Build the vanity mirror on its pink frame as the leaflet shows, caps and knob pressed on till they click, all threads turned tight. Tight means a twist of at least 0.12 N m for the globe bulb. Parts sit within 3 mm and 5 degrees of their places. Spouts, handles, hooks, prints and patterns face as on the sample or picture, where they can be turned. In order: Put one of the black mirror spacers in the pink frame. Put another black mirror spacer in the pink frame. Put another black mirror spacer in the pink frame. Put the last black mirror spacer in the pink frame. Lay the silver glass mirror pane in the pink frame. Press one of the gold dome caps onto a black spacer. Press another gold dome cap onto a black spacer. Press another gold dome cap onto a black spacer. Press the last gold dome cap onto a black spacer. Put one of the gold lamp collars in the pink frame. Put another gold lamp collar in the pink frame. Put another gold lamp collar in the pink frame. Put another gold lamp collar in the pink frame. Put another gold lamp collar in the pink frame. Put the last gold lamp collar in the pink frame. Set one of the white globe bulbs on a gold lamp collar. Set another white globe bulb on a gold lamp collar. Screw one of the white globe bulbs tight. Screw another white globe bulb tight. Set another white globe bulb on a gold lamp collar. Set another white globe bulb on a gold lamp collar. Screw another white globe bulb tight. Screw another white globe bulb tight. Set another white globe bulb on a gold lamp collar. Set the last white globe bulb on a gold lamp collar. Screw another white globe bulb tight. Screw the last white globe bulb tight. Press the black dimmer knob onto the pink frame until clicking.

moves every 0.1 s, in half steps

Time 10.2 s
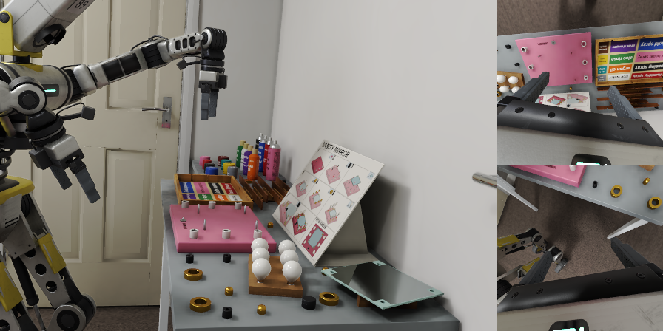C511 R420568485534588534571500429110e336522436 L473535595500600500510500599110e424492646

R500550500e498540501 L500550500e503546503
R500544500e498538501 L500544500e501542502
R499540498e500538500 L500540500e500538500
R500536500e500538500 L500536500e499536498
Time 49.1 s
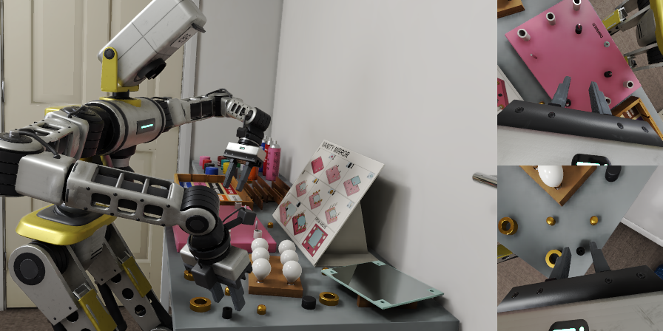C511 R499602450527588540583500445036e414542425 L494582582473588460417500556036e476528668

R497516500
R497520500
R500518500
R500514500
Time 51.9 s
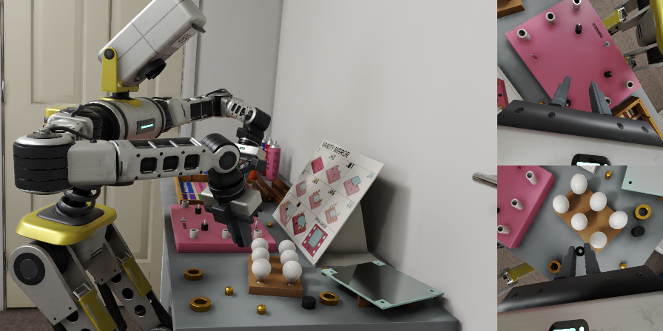C511 R504585487526588540583500445017e429540427 L494582582473588461417500556036e476528668

R514496610e583500526
R512496611e586500533
R512496611
R512496611
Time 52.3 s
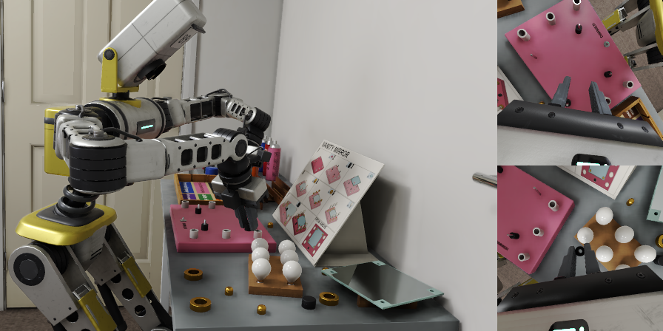C511 R507585511526588540583500445017e447540433 L494582582473588461417500556036e476528668

R514496610
R514496610
R515496611
R515496608
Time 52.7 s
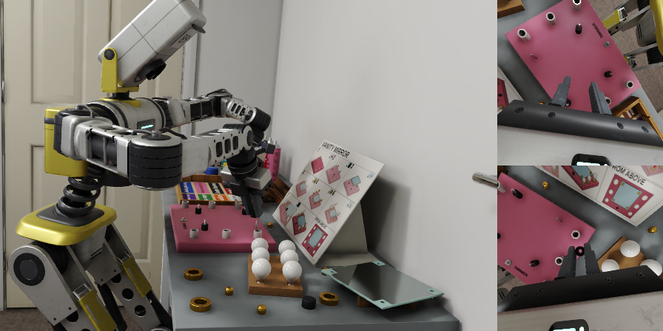C511 R510584535526588540583500445017e466540448 L494582582473588461417500556036e476528668

R512498598e562490576
R509500585
R507514566
R506530546
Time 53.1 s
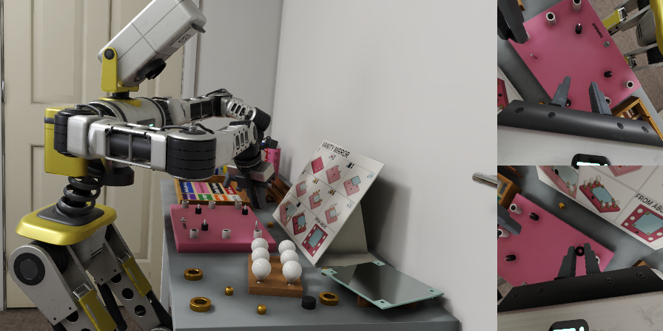C511 R513585554526588540583500445017e478539463 L494582582473588461417500556036e476528668

R503536523
R501532507
R500522500
R500512500
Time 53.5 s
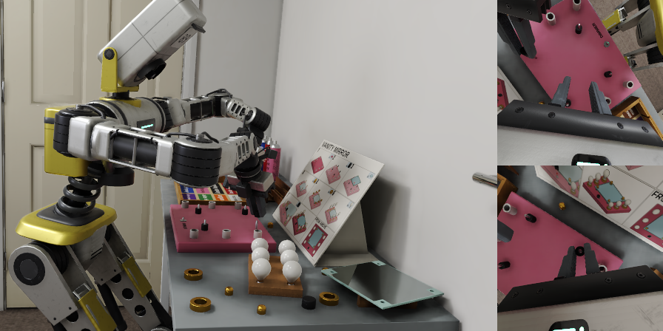C511 R513591557526588540583500445017e479543466 L494582582473588461417500556036e476528668

hold
hold
hold
R499504498
R499508498
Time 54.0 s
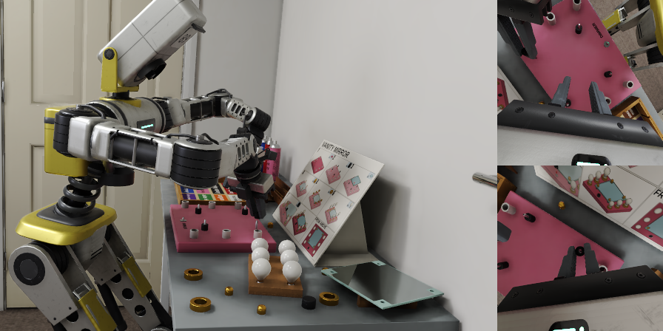C511 R513592557527588540583500445017e479543466 L494582582473588460417500556036e476528668

R499510498
R500512500
R500518500
R500524500
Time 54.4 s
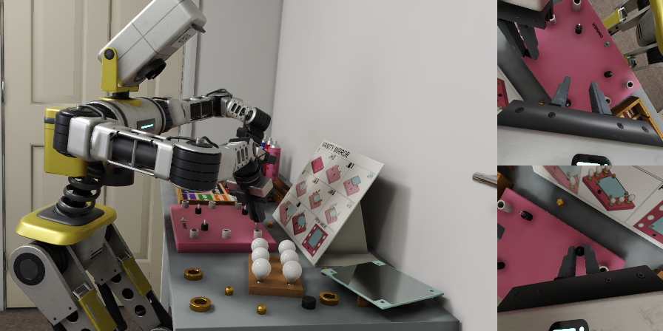C511 R513595557526588540583500445017e479545466 L494582582473588460417500556036e476528668

R500526500
R500524500
R500518500
R500512500
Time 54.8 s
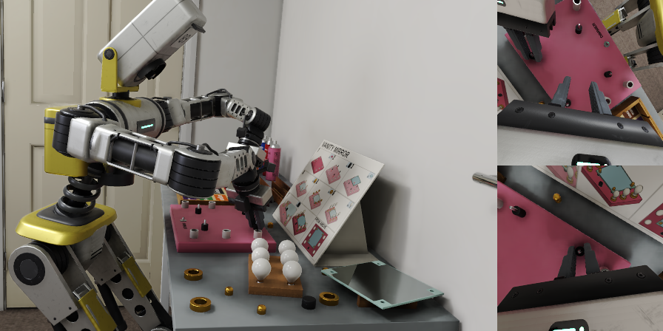C511 R513600557527588540583500445017e479548466 L494582582473588460417500556036e476528668

hold
hold
R500502500500500500520
hold
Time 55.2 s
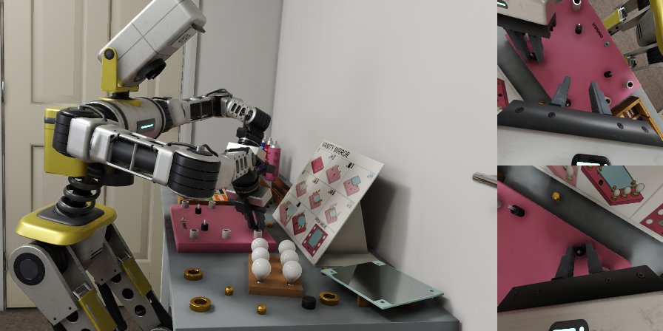C511 R513600557527588540583500445022e479548466 L494582582473588460417500556036e476528668

hold
hold
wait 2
R500478500 L504500520
R500454500 L505500542
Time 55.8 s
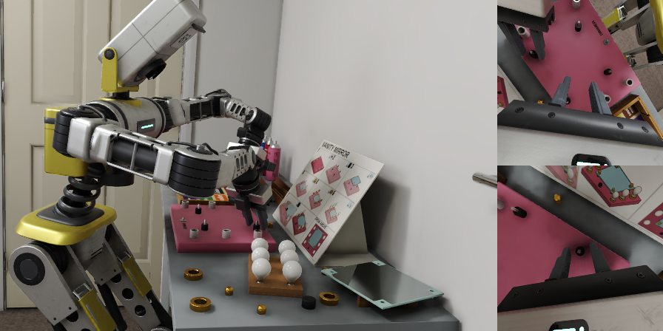C511 R513599557527588540583500445037e479547466 L494582584473588461417500556036e475528669

R500426500 L509500562
R500410500 L512500570
R500406500 L511500558
R500414500e501446504 L506502539
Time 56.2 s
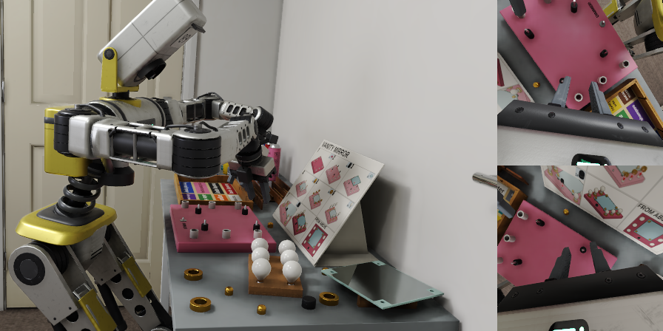C511 R513581557527588540583500445037e479538465 L496582597473588460417500556036e466532675

R500438500 L502502519
R500464500 L502500506
R501484502
hold
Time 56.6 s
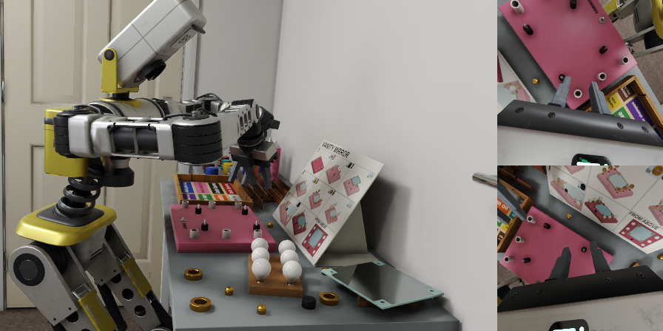C511 R513572557527588540583500445037e479532466 L497582599473588460417500556036e465533676

hold
hold
R500502497501502502500
R511502488504510505500
R529502469512526511500
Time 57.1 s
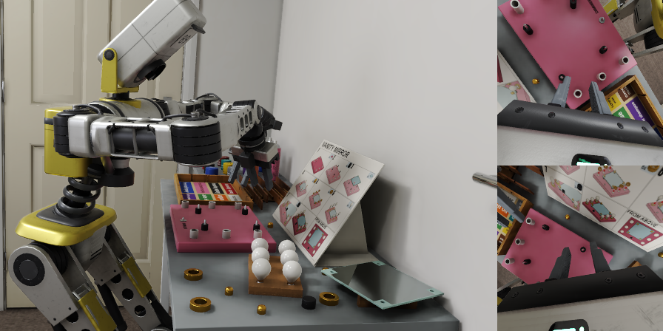C511 R515572555527587541580503440037e479533465 L497582599473588460417500556036e465533676

R551504446521544519500e479506461
R568506419527560524500e466510442
R581506393535574528500e456512436
R587510368541584531500e445516429 Le498498501
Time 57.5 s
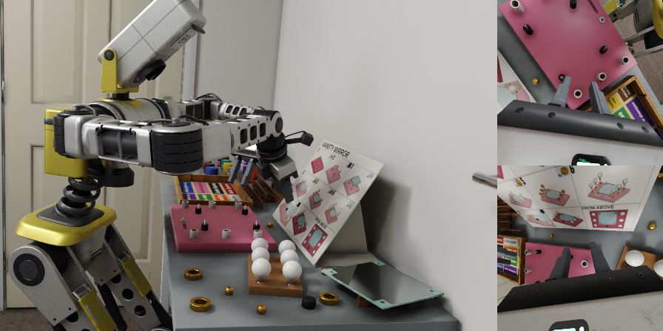C511 R530574535531583546540533415037e472535454 L497582599473588460417500556036e465533676

R586510346545592530500e435520426
R578510326545596528500e429514428
R563518313546594525500e424514435
R548512315545588520500e424508443
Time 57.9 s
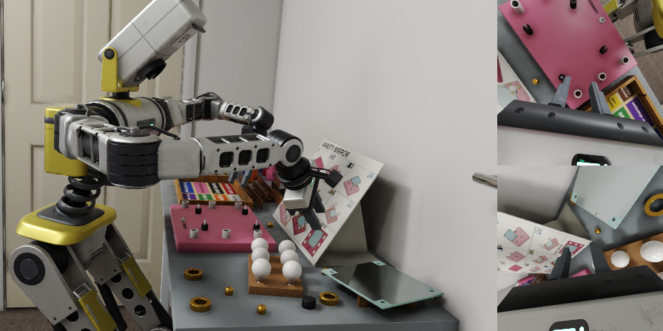C511 R545576497549574546471564428037e457539439 L497582599473588460417500556036e465532676

R531510326540578514500e434506456
R519510351532564510500
R508508386523548507500
R503502431514530504500
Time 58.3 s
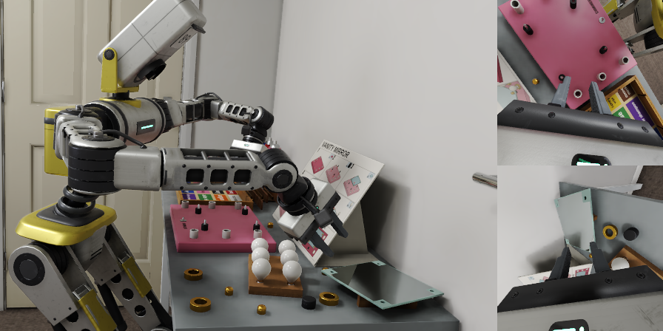C511 R548578468562568538442573463037e444540432 L497582599473588460417500556036e465532676

R500500472506512501500
hold
R500502500
hold
R500502500500500500480
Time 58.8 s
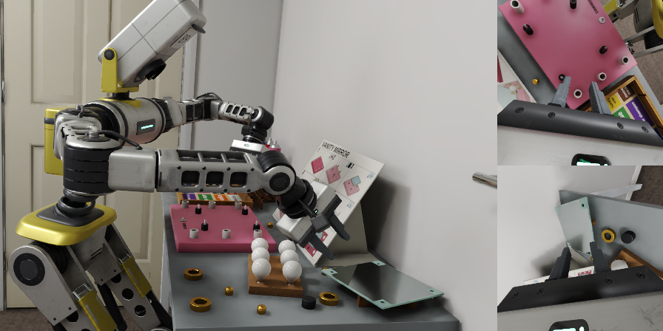C511 R548578466564568537441573466037e443541431 L497582599473588461417500556036e465532676

R507512499502500496500
R519528498505500491500
R533550496510500484500
R545566495512500477500
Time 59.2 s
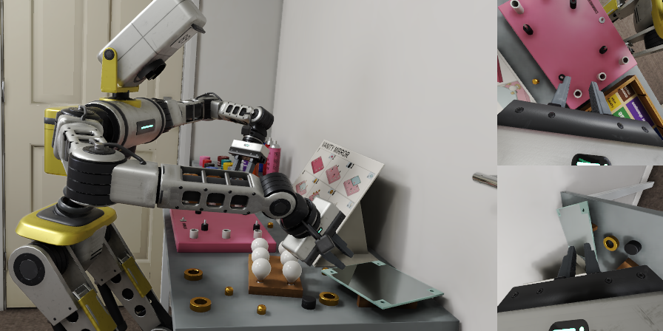C511 R554586465569560540448580470017e444545432 L497582599473588461417500556036e465532676

R548570492514500476500
R545564492512500477500
R532550492509500482500
R521534494506500488500
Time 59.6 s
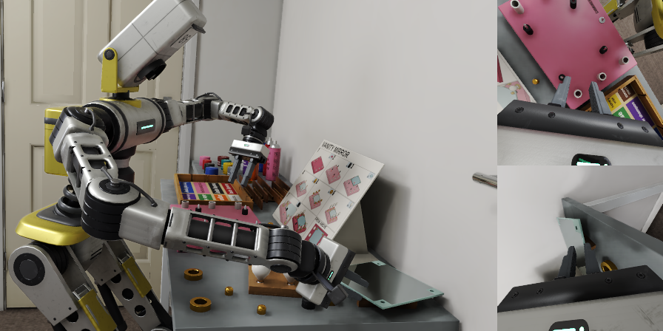C511 R562598464577546545461589477017e448559437 L497582599473588461417500556036e465532676

R510516497
R504508502
hold
R500502500
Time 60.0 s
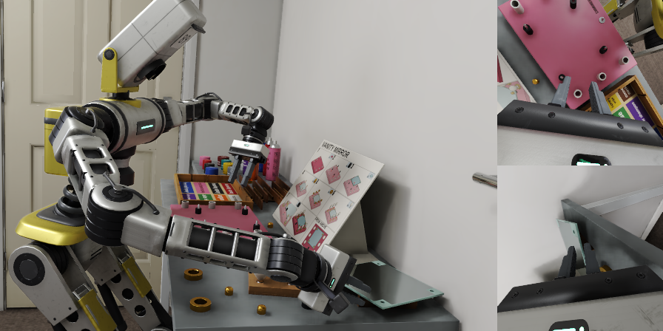C511 R563600463578544545462590477017e449562439 L497582599473588461417500556036e465532676

hold
hold
R508504507
R517506512
R521510514
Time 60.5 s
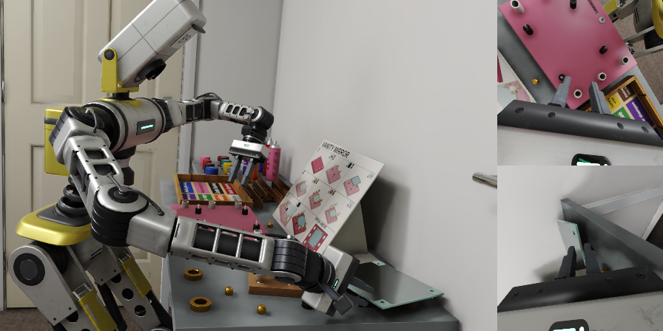C511 R565601465577544545462590477017e451563440 L497582599473588461417500556036e465532676

R519510511
R515508509
R509502505502500499500
R505494503503500495500
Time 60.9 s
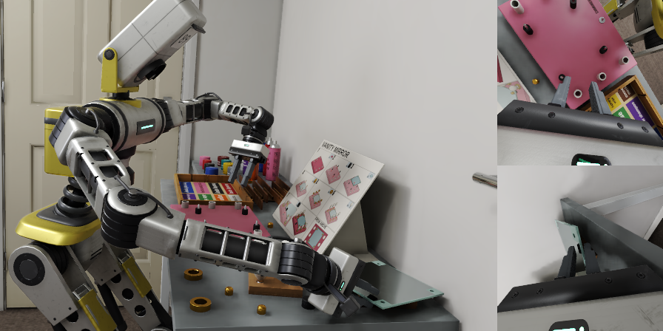C511 R568602467578543546463590478017e454564443 L497582599473588461417500556036e465532676

R500490500505500493500
R500488500504500492500
R500484500505500491500
R501482502508500488500
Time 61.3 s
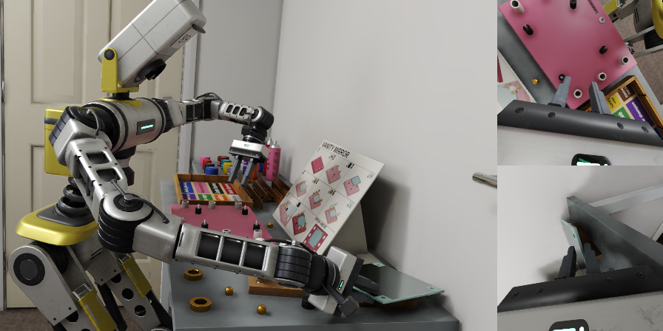C511 R568599467580536547469593482017e453566443 L497582599473588461417500556036e465532676

R501478502510500484500
R501480502509500485500
R501484502507500487500
R501486502505500491500
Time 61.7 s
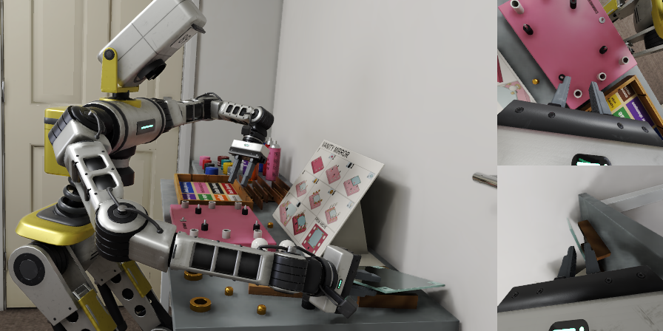C511 R568596467583526549478597487017e451571444 L497582599473588461417500556036e465532676

R500492500505500493500
hold
R500500500
hold
hold
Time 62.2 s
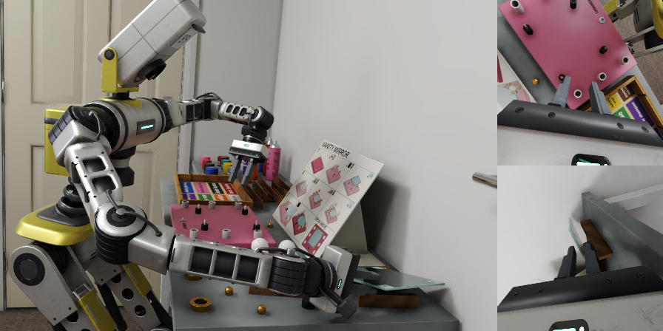C511 R568595467584522549481597489017e451572445 L497582599473588461417500556036e465532676

R500498500500500500483
hold
hold
R499504498
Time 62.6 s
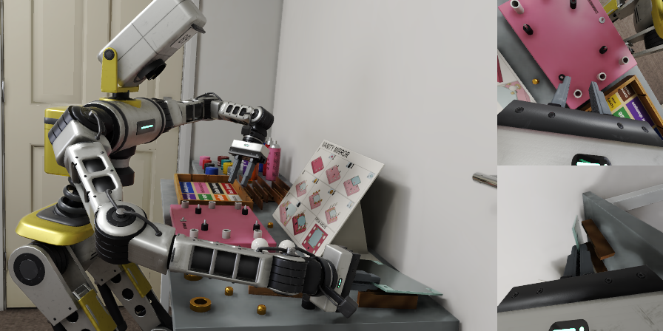C511 R569594467584522549481598489003e451572445 L497582599473588461417500556036e465532676

hold
hold
hold
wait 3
R498502501
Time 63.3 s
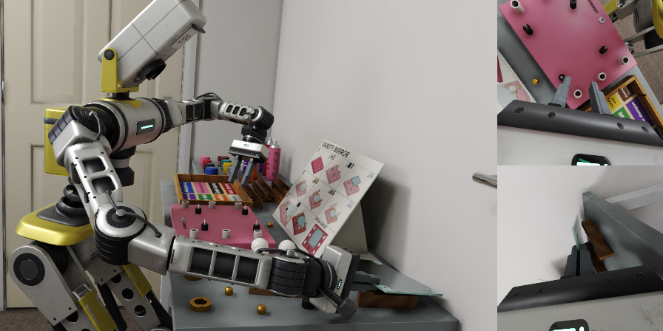C511 R568594467584521549481598490003e451572445 L497582599473588461417500556036e465532676

hold
hold
hold
R500482500
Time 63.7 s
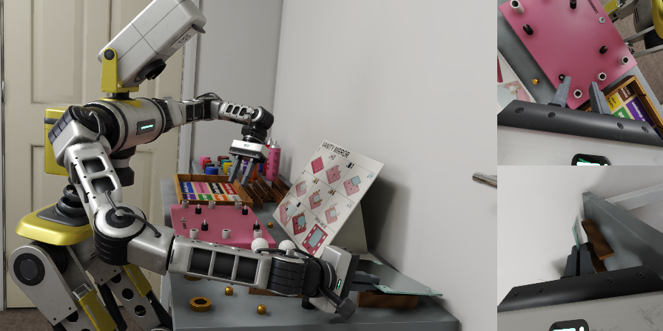C511 R568594467584521549481598490003e451572445 L497582599473588461417500556036e465532676

R499460498
R492438493499494498500
R478432489503488495500
R457434475505484496500
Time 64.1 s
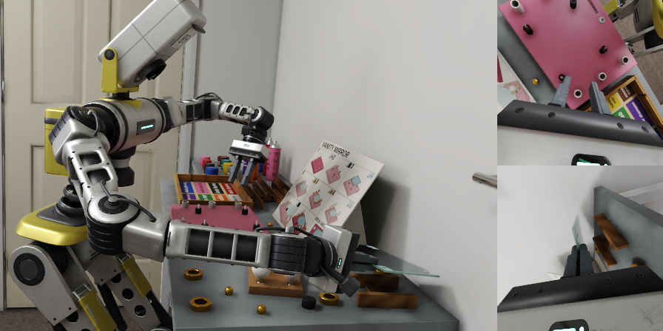C511 R566584466582522553482597487003e449566441 L497582599473588461417500556036e465532676

R436438469505482496500
R425438486503482495500
R422438512506480495500
R433442538506480495500
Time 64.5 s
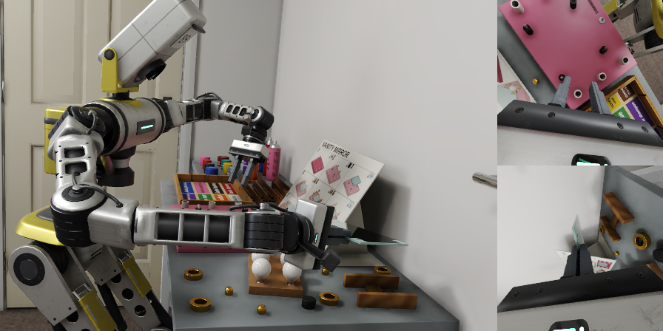C511 R551571463574519564486598487003e438561433 L497582599473588460417500556036e465532676

R450452553505482496500
R468466549503486497500
R480476532503492497500
R491488515
